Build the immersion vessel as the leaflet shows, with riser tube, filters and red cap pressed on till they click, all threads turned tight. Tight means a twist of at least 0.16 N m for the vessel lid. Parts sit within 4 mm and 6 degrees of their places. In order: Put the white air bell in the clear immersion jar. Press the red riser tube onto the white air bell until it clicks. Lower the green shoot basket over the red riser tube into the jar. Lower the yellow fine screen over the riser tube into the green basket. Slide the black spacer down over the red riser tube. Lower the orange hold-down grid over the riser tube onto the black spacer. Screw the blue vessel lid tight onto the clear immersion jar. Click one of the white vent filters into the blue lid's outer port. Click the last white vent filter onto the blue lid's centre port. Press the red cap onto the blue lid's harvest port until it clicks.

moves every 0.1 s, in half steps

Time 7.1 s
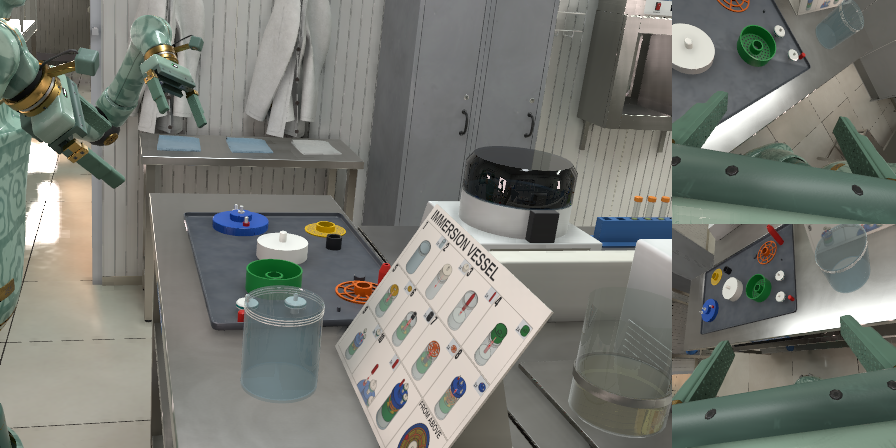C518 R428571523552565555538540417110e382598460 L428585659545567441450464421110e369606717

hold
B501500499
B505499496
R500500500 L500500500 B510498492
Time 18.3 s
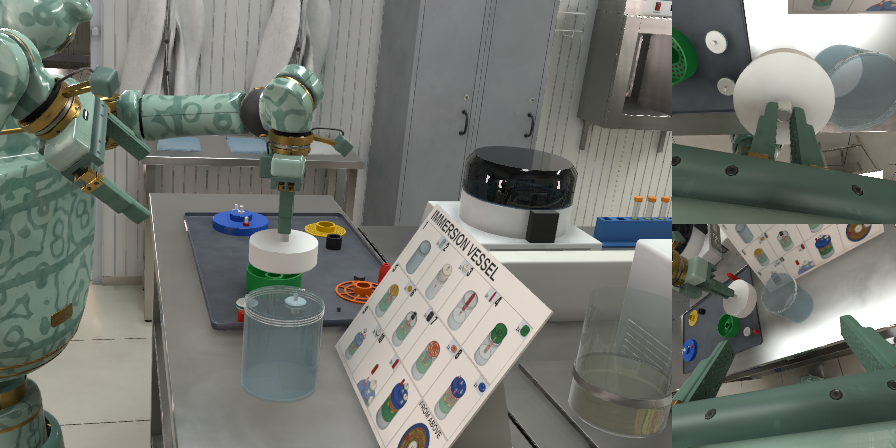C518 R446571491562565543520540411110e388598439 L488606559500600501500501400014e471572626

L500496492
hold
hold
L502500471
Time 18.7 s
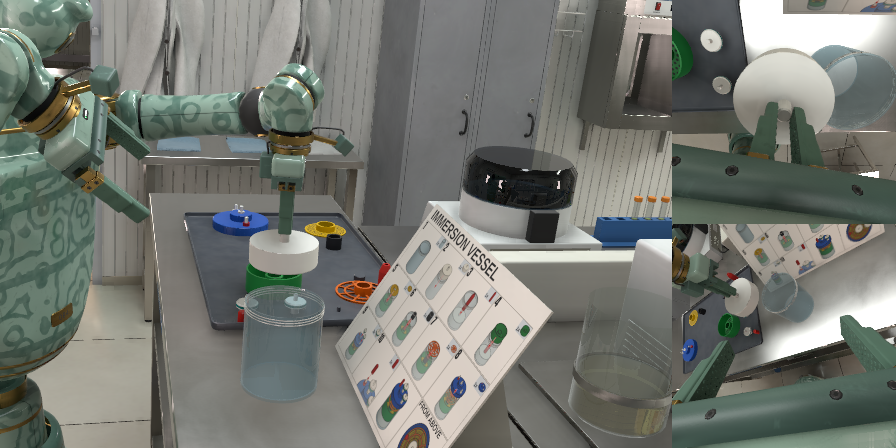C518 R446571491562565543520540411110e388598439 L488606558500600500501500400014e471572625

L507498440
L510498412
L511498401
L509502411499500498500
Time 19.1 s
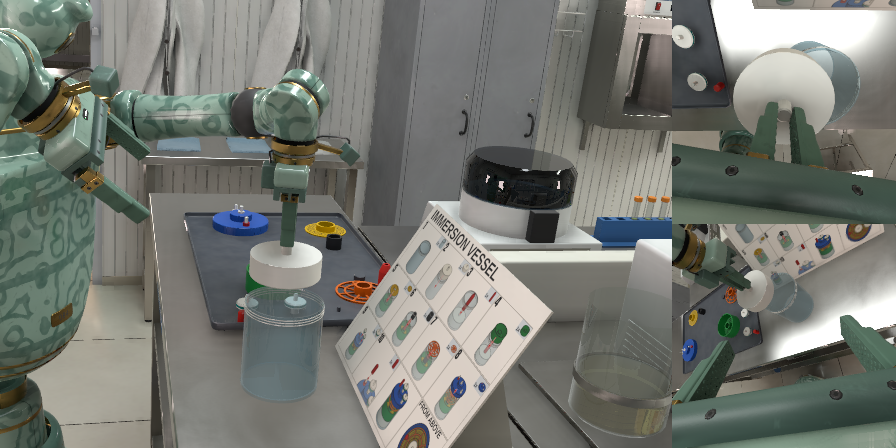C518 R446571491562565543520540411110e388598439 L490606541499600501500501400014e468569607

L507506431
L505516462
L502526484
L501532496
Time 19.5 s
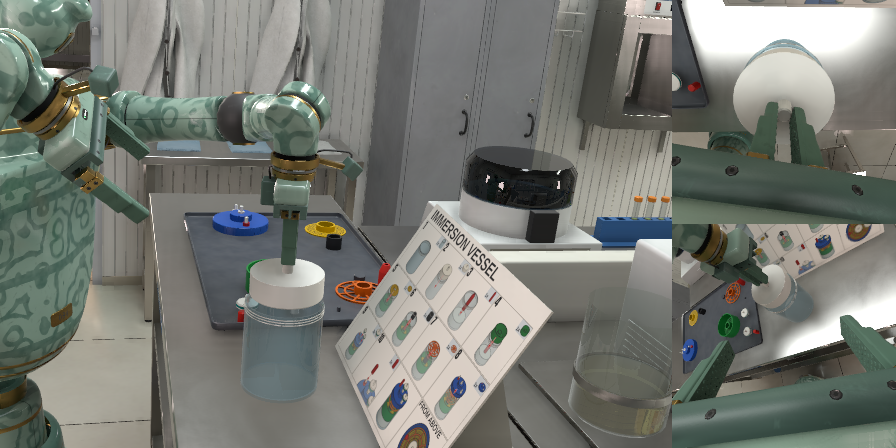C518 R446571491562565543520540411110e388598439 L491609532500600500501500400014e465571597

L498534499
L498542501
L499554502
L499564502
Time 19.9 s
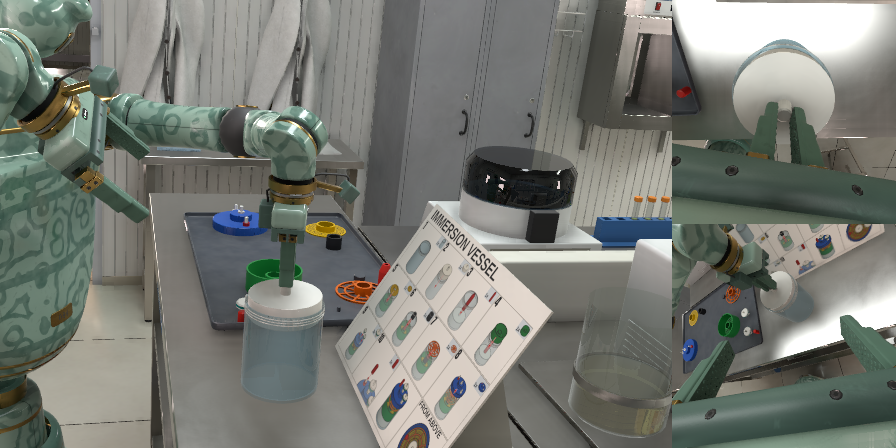C518 R446571491562565544520540411110e388598439 L491619532500600500501500400014e466577598

L500566500e503552505
L498568499
L498568499
L498566501e500532506
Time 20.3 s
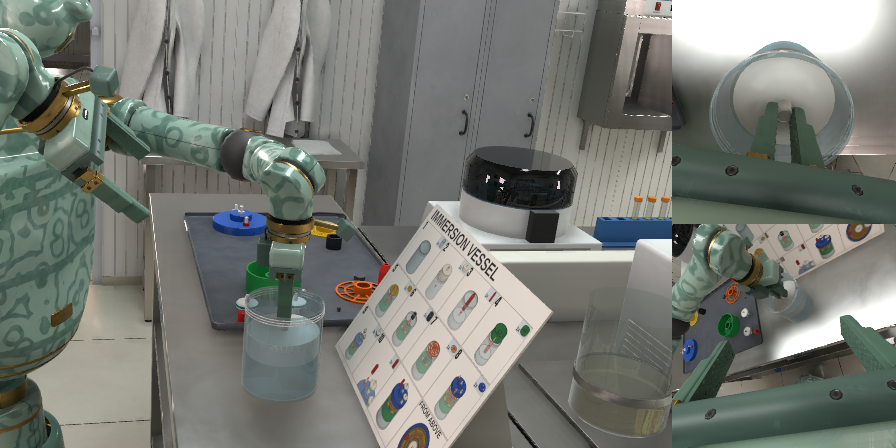C518 R446571491562565544520540411110e388598439 L491633531500600500501500400014e466587599

L498560501
L499546502
L500532500
L500516500
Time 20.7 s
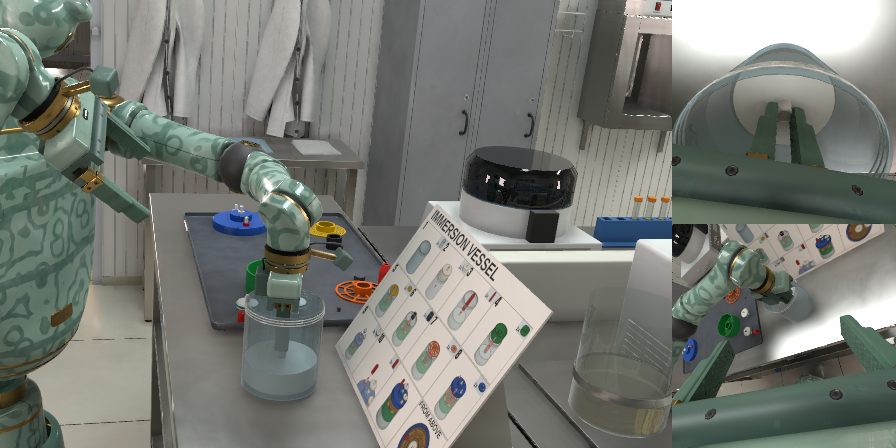C518 R446571491562565544520540411110e388598439 L491644532500600500501500400014e466593599

hold
hold
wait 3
L498498501
hold
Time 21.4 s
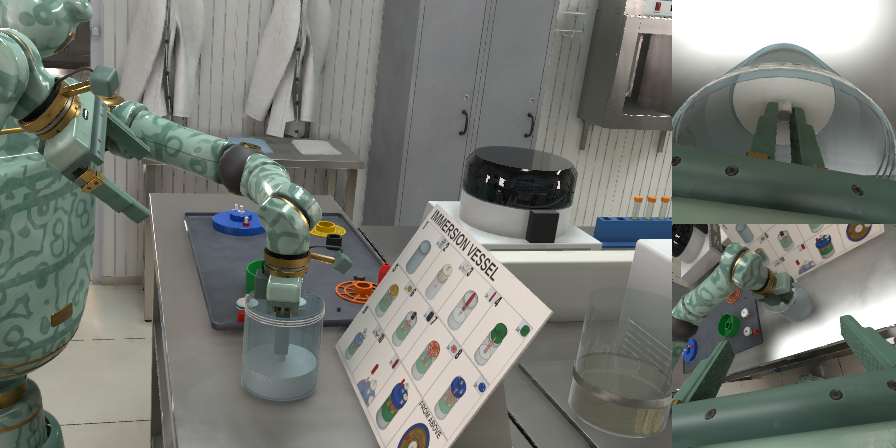C518 R446571491562565544520540411110e388598439 L491645532500600500501500400014e466593599

hold
L499498502
hold
L500498500500500500534
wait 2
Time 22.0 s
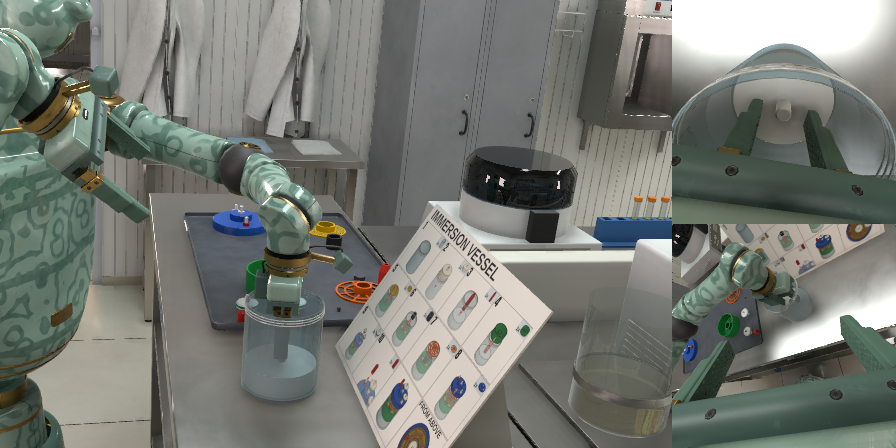C518 R446571491562565544520540411110e388598439 L491645532500600500501500400048e466593599

hold
L498484501
L498460501
L500434500
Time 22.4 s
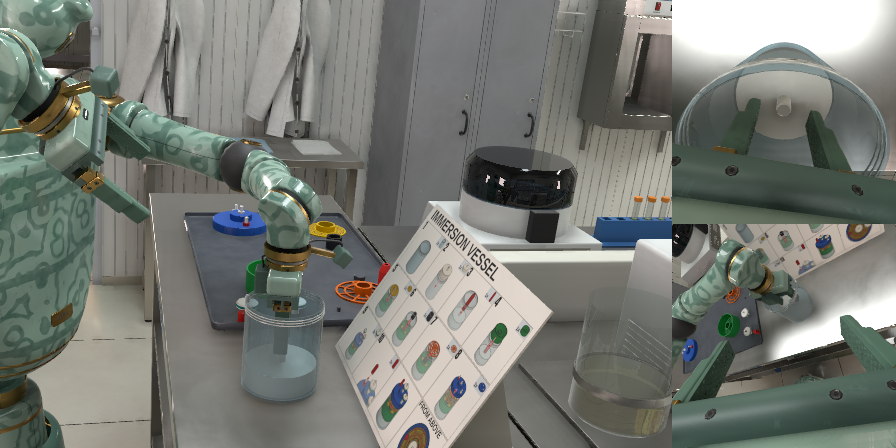C518 R446571491562565544520540411110e388598439 L491641532500600500501500400048e466591599

L500414500
L501406502
L504408507500502500500
L511426522501504496500
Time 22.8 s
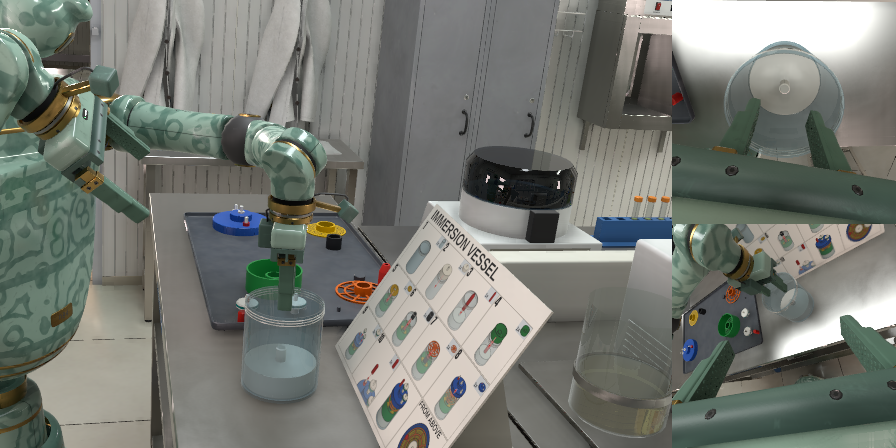C518 R446571491562565544520540411110e388598439 L491622532500600500500500400048e467578599

L522452541500508492500
L535476562499514489500
L547490582497518487500
L551498591499518483500e518508592
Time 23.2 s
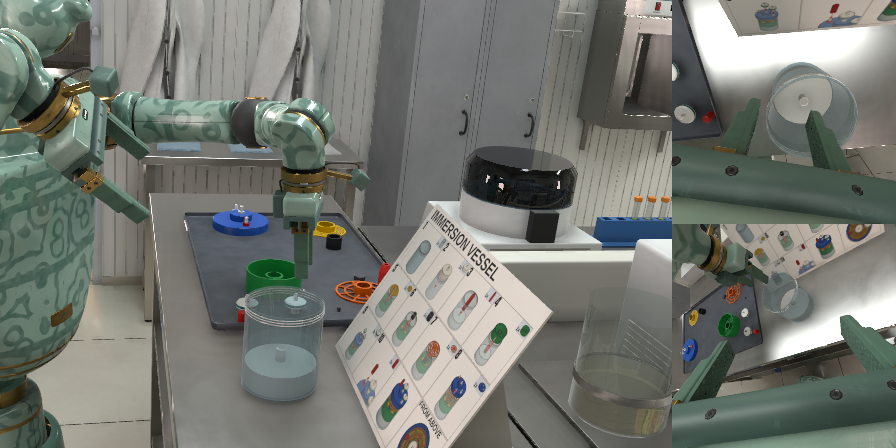C518 R446571491562565544520540411110e388598439 L498615544508600499491500400048e470574612

L553502592499520483500e513516593
L553502592499520483500e507514593
L553504592499520483500e498510597
L553500592497520482500e492510593
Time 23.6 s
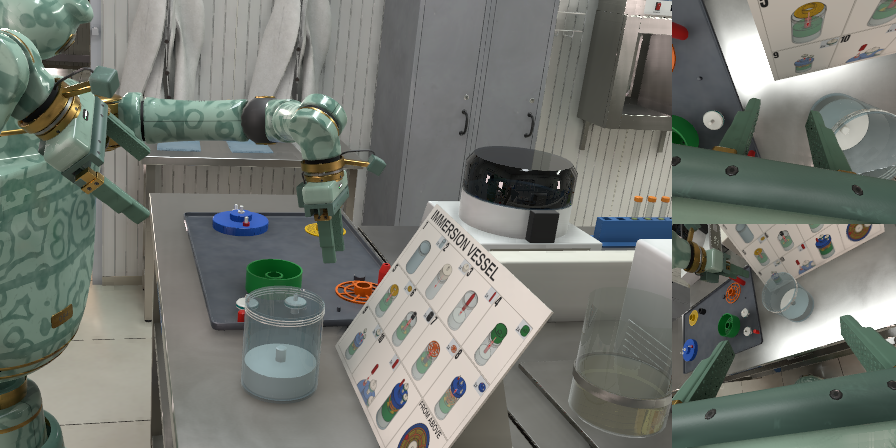C518 R447571491562565544520540411110e388598439 L510616564521598495476500403048e471577632

L552500594494520484500
L553502592494520484500
L554500590494520484500
L552502589494520484500
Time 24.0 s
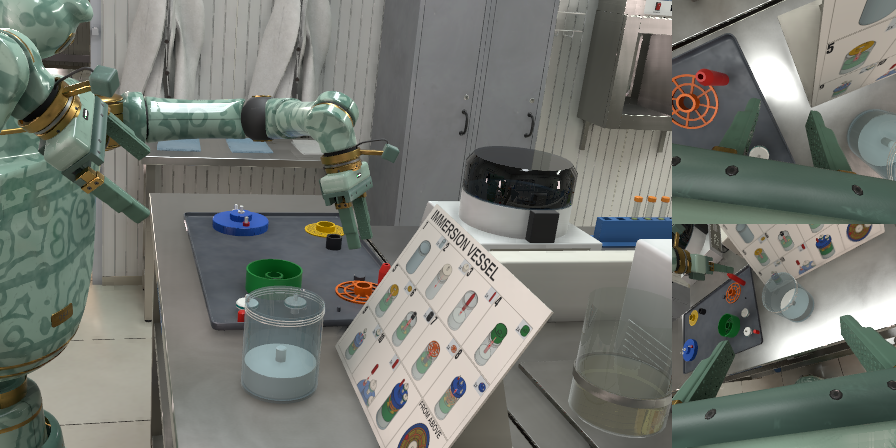C518 R446571491562565544520540411110e388598439 L522616584532594487462500407048e468580651

L550504587492520483500
L549512584490520483500
L543528575490520483500
L532542555490520485500
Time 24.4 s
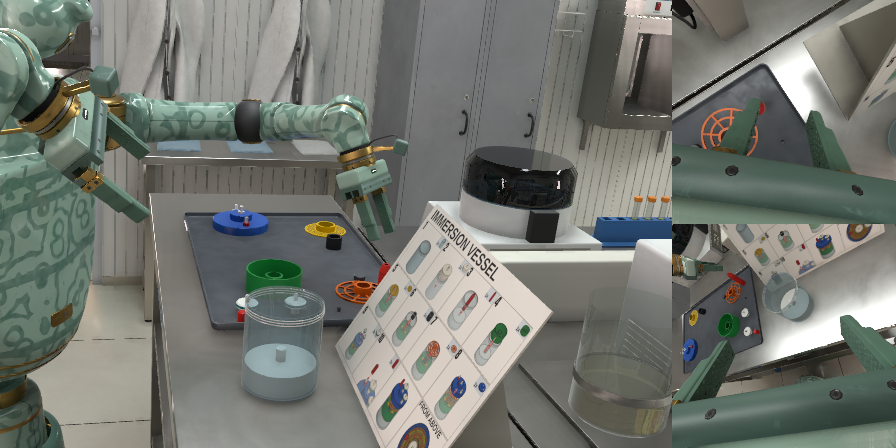C518 R446571491562565544520540411110e388598439 L532619601541588476449500414048e461586666

L520550533491518487500
L508540515494512490500
L503520505
hold
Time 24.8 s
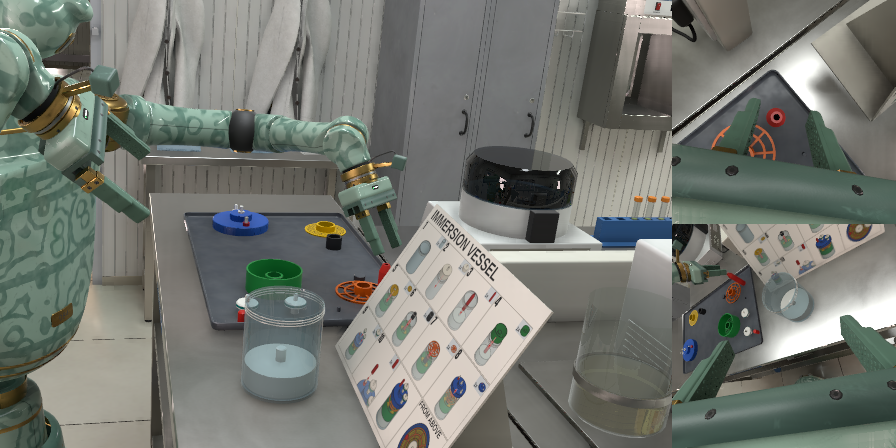C518 R446571491562565544520540411110e388598439 L535627606544584468441500419048e457592671

hold
hold
hold
L502520501
L506540502
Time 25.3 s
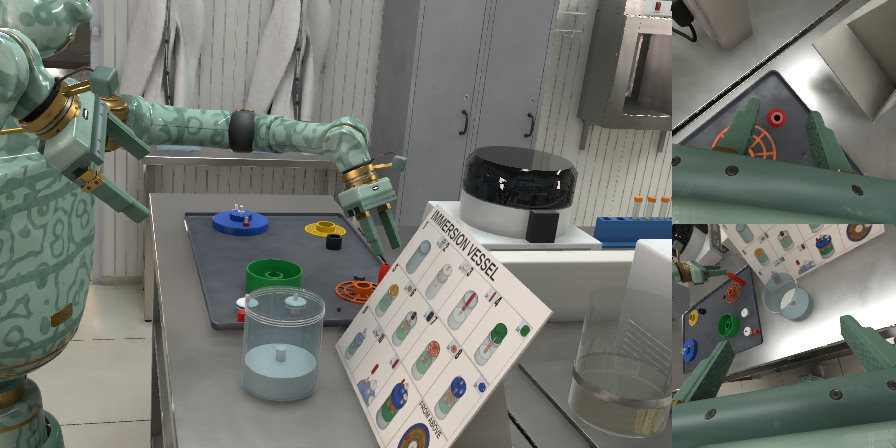C518 R446571491562565544520540411110e388598439 L535629606544584468441500419048e457592671

L503546503
L501538502
L499532502
L498530499
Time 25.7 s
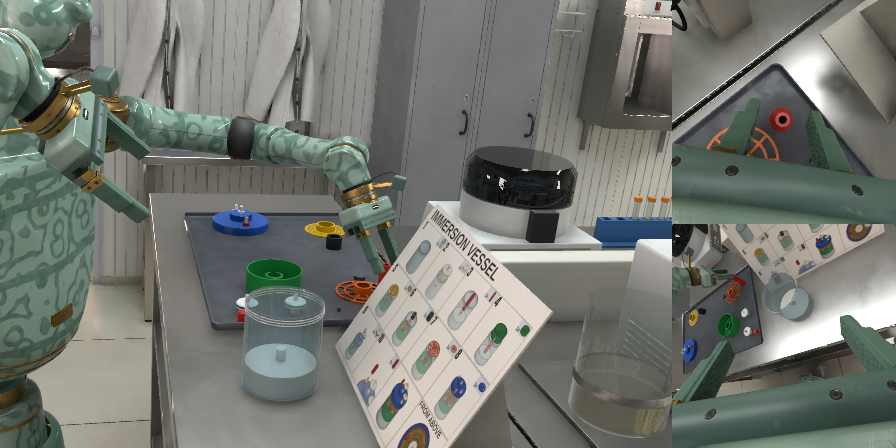C518 R446571491562565544520540411110e388598439 L536638606544584468441500419048e457596671

L498530499
L500528500
L500516500
hold
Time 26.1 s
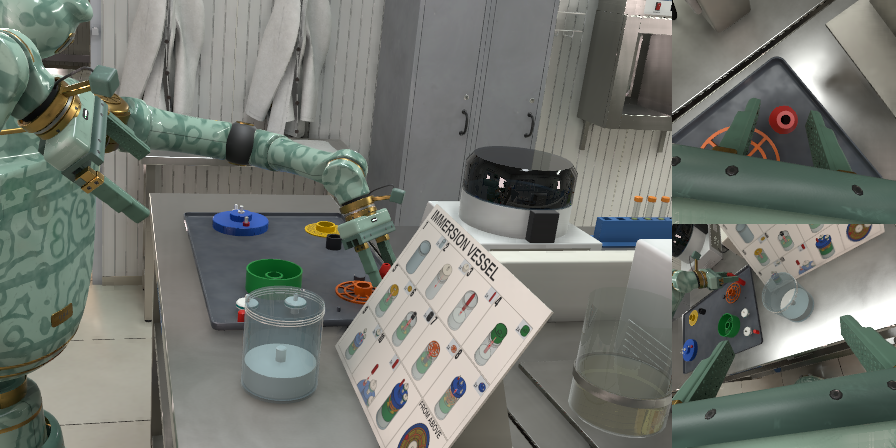C518 R446571491562565544520540411110e388598439 L536643606544584469441500419048e457599670

hold
L498498501500500500460
L498498501500500500460
L498498499500500500463
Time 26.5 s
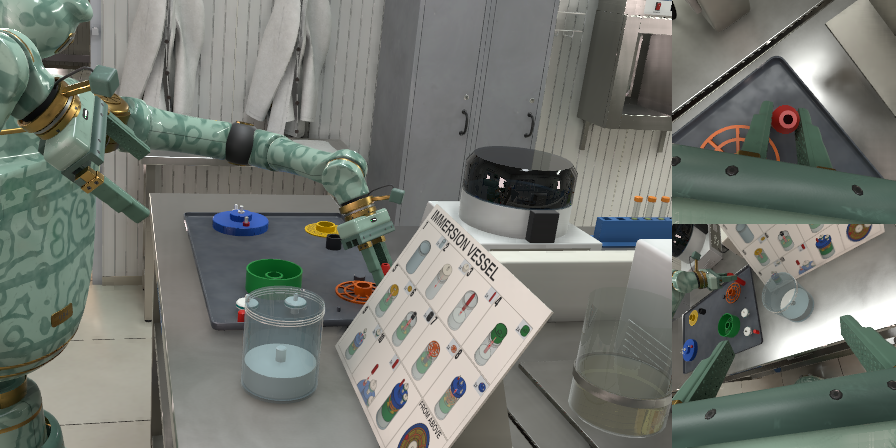C518 R446571491562565544520540411110e388598439 L536643606544584468441500419024e456598670

L500500500
L500496500
L500478500
L500456500
L497432497500506500500
